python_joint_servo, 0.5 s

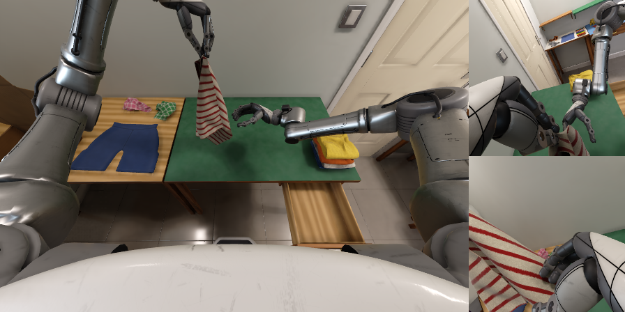R joints 70 51 -103 97 59 29 92, 630 -14 1026, -35 90 -25, 93 38 5, 37, tips 14 24 135, 25 77 135, 6 78 135, -11 77 131. L joints 68 39 -19 100 93 -94 4, 635 90 1286, -13 -15 -98, -39 92 -9, 0, tips 17 -43 135, 25 -55 136, 9 -53 136, -11 -51 131. Torso joints 811. Base. Head 0 56. Camera 128 0 1497, 55 0 -83, 0 -100 0
right.servo_j([1.213, 0.886, -1.799, 1.692, 1.037, 0.498, 1.609])
right.gripper.move(0.037)
right.move_thumb(0.014, 0.024, 0.135)
right.move_index(0.025, 0.077, 0.135)
right.move_middle(0.006, 0.078, 0.135)
right.move_ring(-0.011, 0.077, 0.131)
left.servo_j([1.181, 0.688, -0.340, 1.749, 1.621, -1.642, 0.065])
left.gripper.move(0.000)
left.move_thumb(0.017, -0.043, 0.135)
left.move_index(0.025, -0.055, 0.136)
left.move_middle(0.009, -0.053, 0.136)
left.move_ring(-0.011, -0.051, 0.131)
torso.move(0.811)
base.move(0.000, 0.000, 0.000)
head.move(0.002, 0.978)

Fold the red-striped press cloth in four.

right.servo_j([1.211, 0.882, -1.813, 1.686, 1.022, 0.523, 1.618])
right.move_thumb(0.014, 0.025, 0.135)
right.move_index(0.025, 0.078, 0.135)
right.move_ring(-0.011, 0.078, 0.132)
left.servo_j([1.195, 0.677, -0.336, 1.709, 1.664, -1.667, -0.009])
left.move_thumb(0.023, -0.084, 0.113)
left.move_index(0.019, -0.032, 0.125)
left.move_middle(0.005, -0.040, 0.129)
left.move_ring(-0.011, -0.052, 0.131)
